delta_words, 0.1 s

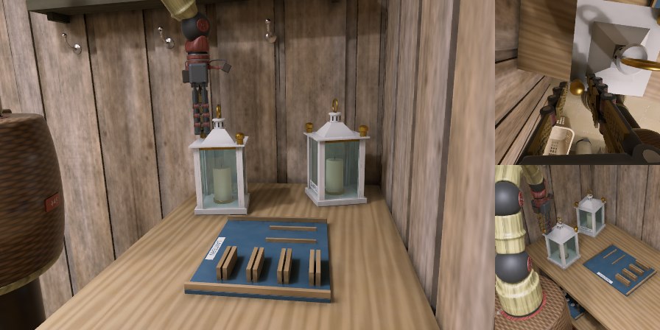R -138 137 1129, 0 100 -1, 9 -1 -100, 34. Base. Camera 365, -1 22 97, 100 4 0

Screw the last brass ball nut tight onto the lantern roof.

R away 1 ccw 14 close 18 B500500500
